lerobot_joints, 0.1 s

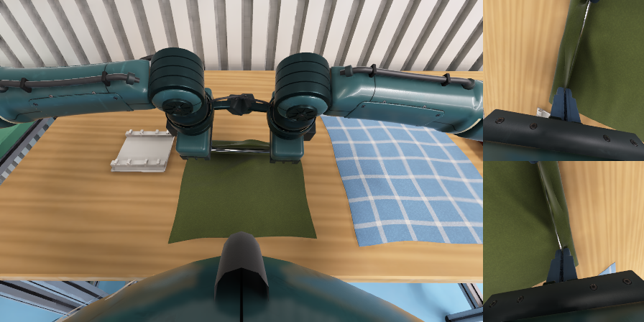R joints 83 30 -82 119 61 -96 -2, 442 -73 35, 43 -1 -90, 90 -4 43, 2. L joints 87 31 -86 118 64 -90 -6, 448 72 36, 42 -2 -91, -91 3 -42, 2. Torso joints 267. Base. Head 0 49. Camera 107 0 372, 66 0 -75, 0 -100 0
{"right_j1.pos": 82.5, "right_j2.pos": 30.3, "right_j3.pos": -82.2, "right_j4.pos": 119.4, "right_j5.pos": 60.8, "right_j6.pos": -96.0, "right_j7.pos": -2.2, "right_grip.pos": 2, "left_j1.pos": 87.0, "left_j2.pos": 31.4, "left_j3.pos": -86.5, "left_j4.pos": 118.3, "left_j5.pos": 64.0, "left_j6.pos": -90.4, "left_j7.pos": -6.1, "left_grip.pos": 2, "t1.pos": 267.1, "forward.pos": 0.0, "left.pos": 0.0, "turn_left.pos": 0.0, "pan.pos": 0.0, "tilt.pos": 48.6}

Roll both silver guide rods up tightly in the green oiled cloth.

{"right_j1.pos": 82.5, "right_j2.pos": 30.3, "right_j3.pos": -82.2, "right_j4.pos": 119.6, "right_j5.pos": 60.7, "right_j6.pos": -96.0, "right_j7.pos": -2.0, "right_grip.pos": 4, "left_j1.pos": 87.0, "left_j2.pos": 31.4, "left_j3.pos": -86.4, "left_j4.pos": 118.4, "left_j5.pos": 64.0, "left_j6.pos": -90.5, "left_j7.pos": -5.9, "left_grip.pos": 1, "t1.pos": 266.7, "forward.pos": 0.0, "left.pos": 0.0, "turn_left.pos": 0.0, "pan.pos": 0.0, "tilt.pos": 48.6}
